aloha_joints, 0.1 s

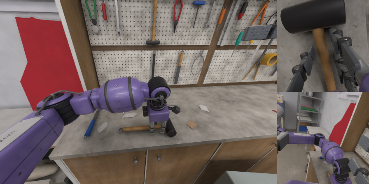R joints 46 71 61 131 -45 73 11, 288 -189 456, 34 94 -7, 94 -35 0, 128. L joints 103 32 -63 105 -105 94 0, 507 -134 29, 19 -11 -98, -98 3 -19, 38. Torso joints 458. Camera 179 -9 416, 87 -9 -48, -10 -99 0
[1.805, 0.559, -1.105, 1.832, -1.841, 1.644, -0.001, 0.30, 0.803, 1.239, 1.062, 2.287, -0.793, 1.267, 0.188, 1.00, 0.458]

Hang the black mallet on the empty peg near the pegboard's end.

[1.803, 0.559, -1.108, 1.830, -1.844, 1.641, -0.003, 0.22, 0.803, 1.240, 1.061, 2.286, -0.793, 1.267, 0.187, 1.00, 0.458]
